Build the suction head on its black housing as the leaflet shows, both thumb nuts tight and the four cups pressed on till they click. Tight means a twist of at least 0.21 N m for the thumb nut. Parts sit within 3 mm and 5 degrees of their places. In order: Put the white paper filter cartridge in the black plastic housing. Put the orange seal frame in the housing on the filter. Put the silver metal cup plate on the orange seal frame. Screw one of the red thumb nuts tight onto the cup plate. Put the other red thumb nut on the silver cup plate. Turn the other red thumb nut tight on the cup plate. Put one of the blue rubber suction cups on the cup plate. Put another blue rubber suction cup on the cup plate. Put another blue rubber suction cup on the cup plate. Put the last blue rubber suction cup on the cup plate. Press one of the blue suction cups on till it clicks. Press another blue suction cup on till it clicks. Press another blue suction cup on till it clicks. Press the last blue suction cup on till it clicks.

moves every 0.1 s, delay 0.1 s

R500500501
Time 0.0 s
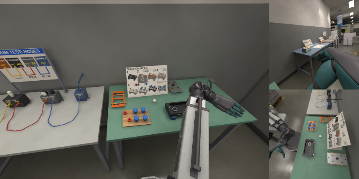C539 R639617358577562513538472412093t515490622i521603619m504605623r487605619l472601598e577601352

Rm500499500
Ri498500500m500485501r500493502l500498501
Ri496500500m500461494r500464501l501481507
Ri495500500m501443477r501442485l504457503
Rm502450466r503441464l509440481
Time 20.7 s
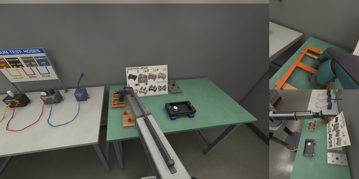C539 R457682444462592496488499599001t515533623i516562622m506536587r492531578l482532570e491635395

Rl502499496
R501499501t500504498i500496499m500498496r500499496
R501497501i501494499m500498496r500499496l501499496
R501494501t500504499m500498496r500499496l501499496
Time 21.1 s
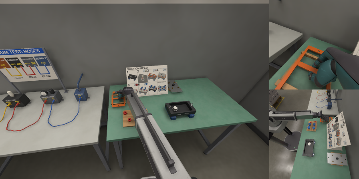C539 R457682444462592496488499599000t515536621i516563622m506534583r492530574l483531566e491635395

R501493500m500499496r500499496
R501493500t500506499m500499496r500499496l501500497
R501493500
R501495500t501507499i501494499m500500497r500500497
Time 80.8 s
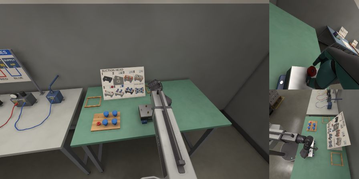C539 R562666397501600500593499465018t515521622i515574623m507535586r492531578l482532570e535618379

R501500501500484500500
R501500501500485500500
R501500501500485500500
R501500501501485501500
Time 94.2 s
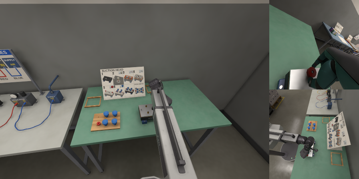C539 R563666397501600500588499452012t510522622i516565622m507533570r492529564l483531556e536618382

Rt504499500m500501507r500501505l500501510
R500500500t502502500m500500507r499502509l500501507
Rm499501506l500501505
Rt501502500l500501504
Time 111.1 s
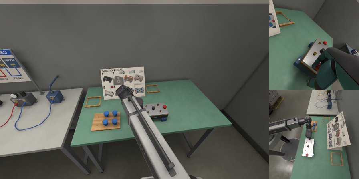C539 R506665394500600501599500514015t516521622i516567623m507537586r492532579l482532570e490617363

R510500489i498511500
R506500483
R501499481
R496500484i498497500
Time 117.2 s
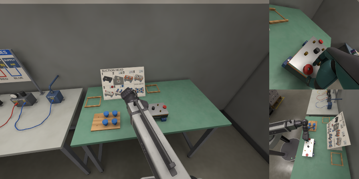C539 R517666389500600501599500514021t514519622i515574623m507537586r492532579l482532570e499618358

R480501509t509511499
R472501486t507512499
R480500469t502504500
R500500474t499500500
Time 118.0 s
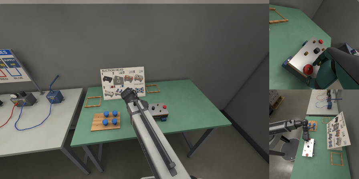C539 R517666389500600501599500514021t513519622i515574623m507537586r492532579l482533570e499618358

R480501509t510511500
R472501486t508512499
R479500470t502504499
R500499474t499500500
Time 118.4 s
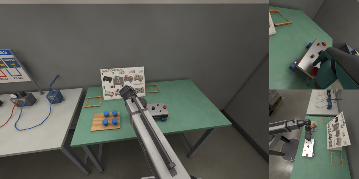C539 R511666392501600501599499514019t516522622i515574623m507537586r492532579l482533570e494618361

R522500494i499491500
R531500517
R522500532t500499500i500499500
R502500528
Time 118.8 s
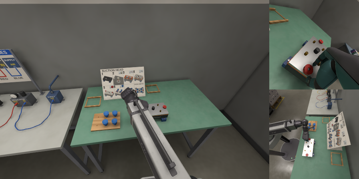C539 R515666388500600501599499514019t515522622i515574623m507537586r492532579l482532570e499618358

R480501508t509511499i500501500
R472501486t508513499
R479500470t502504500
R499500474t499500500
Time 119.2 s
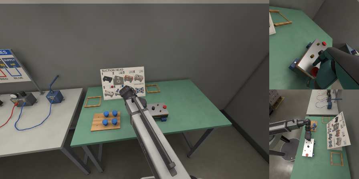C539 R511666392501600501599499514019t516521622i515575623m507537586r492532579l482533570e494618361

R522500494t499498500i500491500
R531500517
R523500532i500499500
R506500526
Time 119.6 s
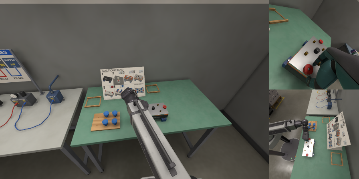C539 R517666389500600501599500514021t514520622i515574623m507537586r492532579l482533570e499618358

R491500504t511510500
R487500489501499500500t517514500
R492500490500497500500t512512499
R498500497500493500500t503504499
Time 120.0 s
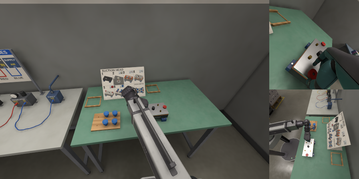C539 R516666393500600501599500515023t512517622i515574623m507537586r492532579l482533570e498618360

R500500501500489500500t498500500
R501500501500487500500t496498500
R501500501500486500500
R501500501500485501500
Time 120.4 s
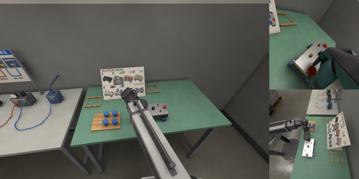C539 R514666391500600501596499527017t517523622i515574623m507537586r492532579l482533570e498618356

R501500501500485501500
R501500501500485500500
R501500501500486500500
R501500501500488500500
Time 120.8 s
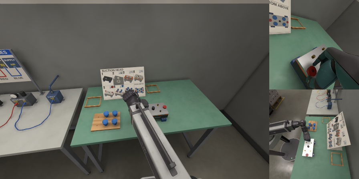C539 R514666391500600501588500547019t515522622i515574623m507537586r492532579l482533570e501618351

R501500501500491501500
R500500501500494501500
hold
hold
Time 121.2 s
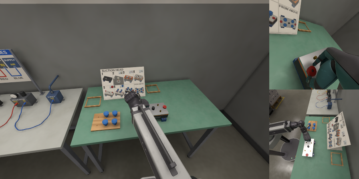C539 R514666391500600500579500561019t515522622i515574623m507537586r492532579l482533570e504618348

hold
Rt500503500i500495500
Rt500506500i500492500
Rt500509500
Rt500506500i501493499
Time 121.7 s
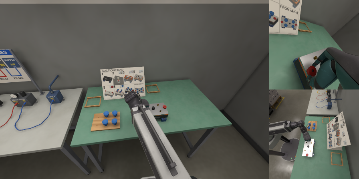C539 R514666391500600500579500562012t515525622i515568623m507537586r492532579l482533570e504618348

Rt500502499i500497499
Rt501512495i502487497m500499498r500499497l500499498
Rt502524491i504475493m500498496r500499496l501499496
Rt503530487i505470489m500498496r500499496
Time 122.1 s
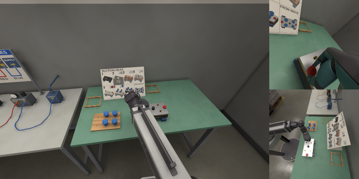C539 R514666391500600500579500562009t515527621i515564622m507536585r492531577l482532569e504618348

R501500500500503500500m500498496r500499496l502499496
R501500500500510500500t503530487i505471489m500498496r500499496l501499496
R501500501500515500500m500499496r500499496l501499496
R501500501500516500500m500499496r500499496l501500496
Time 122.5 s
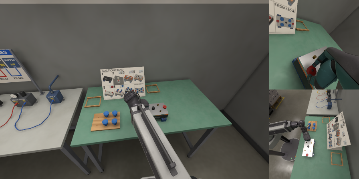C539 R514666391500600501583500556006t515527621i517564622m507534581r492530573l483531564e503618349

R501500500500517500500t506530487m500499496r500499496l501500497
R502500500499517499500m500499496r500499496l500500497
R502500500499517499500t509530487m500499496r500499496
R502500500500517500500t510529487m500499496r500499496l500500498
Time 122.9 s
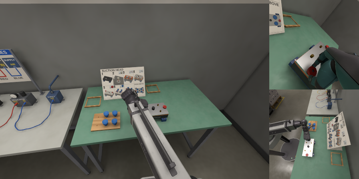C539 R514666391500600501595499532005t511527621i516563622m507533575r492529568l484530559e499618354

R502500499500515500500
R501500499499511500500t511530487m500500497r500500497l500501499
R501500500499508500500
R501500500499507500500
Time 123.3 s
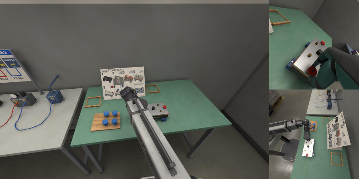C539 R514666391500600501599499514005t511527621i517563622m507532571r492528565l483531557e497618359

R501500500500506500500
R501500499500506500500t513530487i504472490r500501498
R501500499500506500500
R501500500499506501500
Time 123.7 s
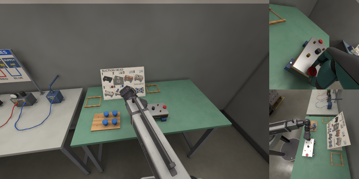C539 R514666391501600501600499505005t510527621i517563622m507532570r492529564l483531556e496618362

R501500500499506501500t514530487i503473490
R501500500500507500500t515527489i503476492
R501500500500507500500t515525490i501477492
R501500501500506500500t514524491
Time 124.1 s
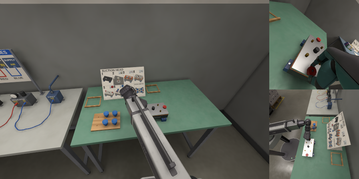C539 R514666391501600501600499497005t512527621i521563623m507532570r492529564l483531556e495618364

R501500501499508500500t515523491i500479493
R501500500499513500500t514529488i504476492
R501500501500497500500t514529488
hold
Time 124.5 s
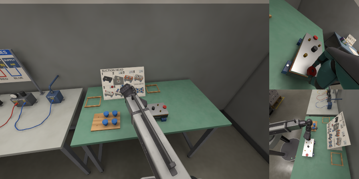C539 R514666391501600500599499485006t512527621i515563622m507532570r492529564l483531556e495618367

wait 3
Rt508517495i502487497
Rt501502500i500499500r500500499
Rt500499500i500501500r500500499
Rr499500500
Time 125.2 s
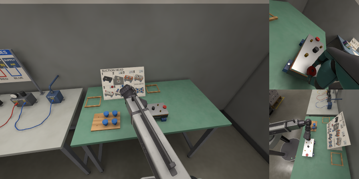C539 R514666391501600501600499494007t514526622i516564623m507532570r492529564l483531556e495618365

Rt501500500r499500500
Rt501500500i499501500r500500499
Rt502496499i500505500r501500500
Rt502494500i499509500m500502505r500501505l500500502
Rt502496500i500508500m500501506r499501506l500500505
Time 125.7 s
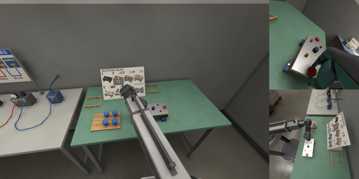C539 R514666391501600501600499494013t514522622i515568623m507532571r493529565l483531557e495618365

Rt501499501i500504500m500502512l500500507
Rt500501500m500502507r499502508l500500510
Rt500502500m499503505r500501503l500501506
Rm499501503r500501503l499502504
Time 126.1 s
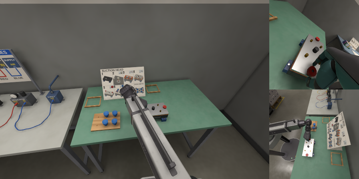C539 R514666391501600501600499493019t515520622i515574623m507535581r491531574l483531565e495618365

Rm500501503r500500502l500501502
Rl500500504
Rm500501502r500500502
Rm500500502l500500502
hold
Rm500500501
R500496500
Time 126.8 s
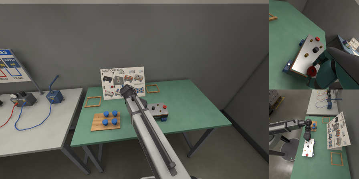C539 R514666391501600501600499493019t515521622i515574623m507536586r492531578l482532570e495618365

R498489499501500500500
R491486496504499500500t500497500i500503500
R478490490508499500500t500494500i500506500
R467496484512498500500t500492500i500508500
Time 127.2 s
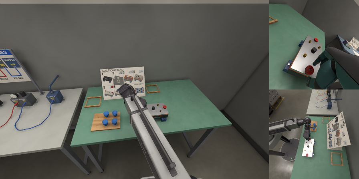C539 R511662390501600505600499494021t515520622i515575623m506536586r492531578l482532570e494615363

R462500481514498500500
R459502480515498501500
R457503479515498501500
R455504479516497501500
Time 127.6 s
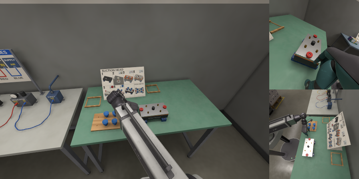C539 R496661383501597523600500497031t515513622i515582623m506536586r492531578l482532570e482616348

R454506478516497501500
R454506478516498501500
R456506479516498501500
R458507480515497500500
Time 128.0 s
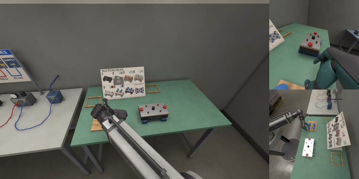C539 R474663373499587549600501501032t515513622i515582623m506536586r492531578l482532570e467621330

R460507481514497500500
R463508483513498501500
R466509485512498501500
R473511489509498501500
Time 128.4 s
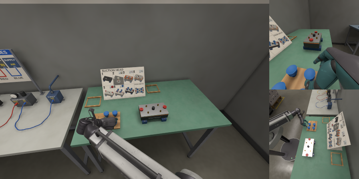C539 R457666366497575566600500504032t515513622i515582623m506536586r492531578l482532570e453629316

R485514494505499500500
R495513498
R500507500500500501500
hold
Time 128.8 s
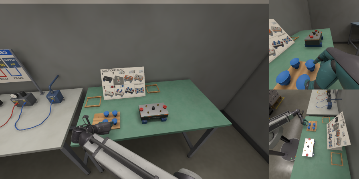C539 R451671363497570571600499505032t515513622i515582623m506536586r492531578l482532570e447636311

hold
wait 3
R501500502
hold
hold
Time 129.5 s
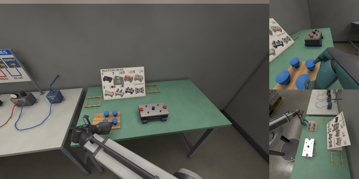C539 R451671363496570571600500505032t515513622i515582623m506536586r492531578l482532570e447636311

hold
R494502506
R488504512
R485508514
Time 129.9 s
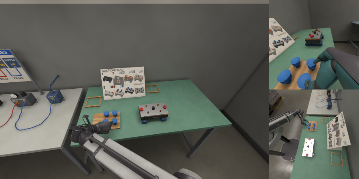C539 R450671364496570571600500505032t515513622i515582623m506536586r492531578l482532570e446636312

R487512513
R493514508
R498512503
R500507501
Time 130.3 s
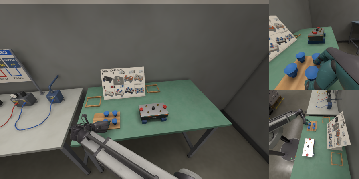C539 R444677369496570571600500505032t515513622i515582623m506536586r492531578l482532570e440640316

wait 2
Rt500501500i500501500
Rt500505500i500497500
Rt500508500i500494500
Rt500510500i500491500
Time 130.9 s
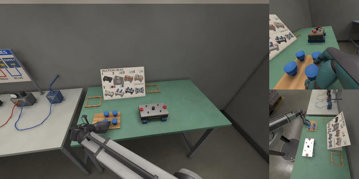C539 R444678369496570571600500505030t515514622i515582623m506536586r492531578l482532570e440642316

Ri500491500
Rt500505500i500497500
Rt500494500i500497500
Rm500499499r500500498l501500499
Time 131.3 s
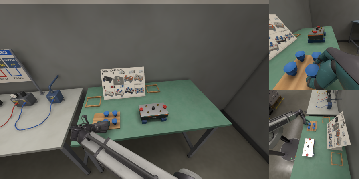C539 R444678369496570571600500505019t515521622i515574623m506536586r492531578l482532570e440642316

Rt500500499i500494499m500499498
Rr500499498
Ri500497500r500499498
Ri500497500m500500499
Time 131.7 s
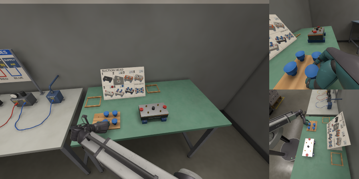C539 R444678369496570571600500505020t515518622i515570623m506536585r492531577l482532569e440642316

hold
R501499501
R501493501
R501486501
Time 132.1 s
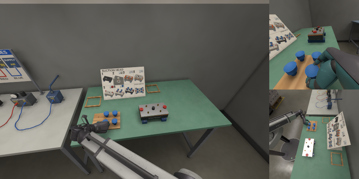C539 R444678369496570571600500505018t515519622i515568623m507535584r492531576l482532568e440642316

R501481501
R501479501
R501480501500500499500
R501479501
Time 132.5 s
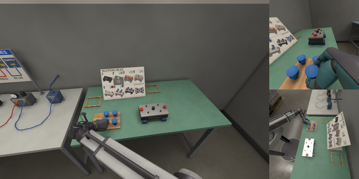C539 R444671369496570571600500505019t515518622i515569623m507535584r492531576l482532568e440636316

R503478502
R507476504500501500500
R515476509500502500500
R524478514500504500500
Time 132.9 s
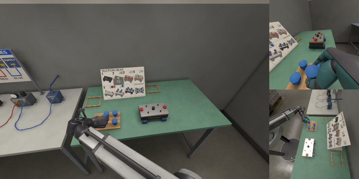C539 R445662369497571571600500505019t515518622i515569623m507535584r492531576l482532568e441628317

R535486520500505500500
R543493523501506500500
R547496525501507500500
R548498524500508500500
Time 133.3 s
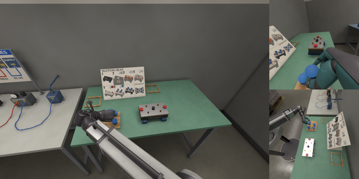C539 R459655377502571571600500498019t515518622i515569623m507535584r492531576l482532568e451623324

R550499523500508500500
R551499522500508500500
R551498521500508499500
R551498521501508499500
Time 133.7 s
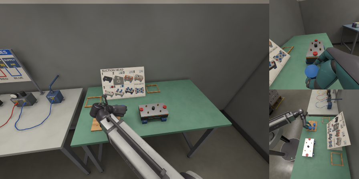C539 R480654386509571570599500487019t515518622i515569623m507535584r492531576l482532568e466622334

R552499519501508500500
R552499517500508500500
R552499516500507500500
R553499515500507499500
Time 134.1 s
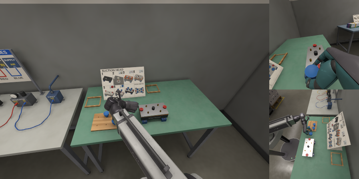C539 R502653393517571569597500476019t515518622i515569623m507535584r492531576l482532568e481622343

R553499514500508499500
R553499513501508500500
R554499512501508500500
R553499510500508500500
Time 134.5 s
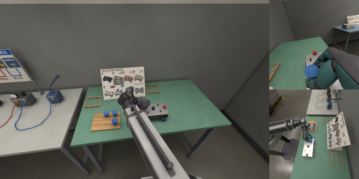C539 R525653399524571566594500466019t515518622i515569623m507535584r492531576l482532568e496621350

R548500509500507499500
R542502507500506499500
R528507505
R515511503500502500500
